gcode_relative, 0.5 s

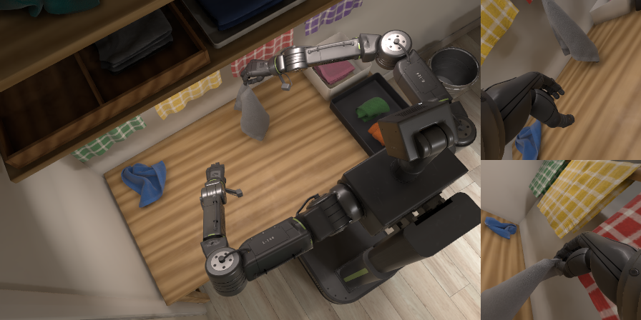R 617 138 1145, 25 31 -92, 56 72 40, 0, tips 13 40 101, 19 47 106, 3 46 104, -11 41 103, -24 44 92. L 420 386 988, 9 -5 -99, -90 42 -10, 42, tips 12 -12 104, 18 -67 105, 3 -67 105, -10 -67 102, -23 -69 92. Base. Camera -59 452 2288, 36 -11 -93, -52 -85 -10

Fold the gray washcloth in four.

T1 G91 G1 X-21.6 Y-9.3 Z-30.4 A-0.6 B0.3 C4.8 S0.0
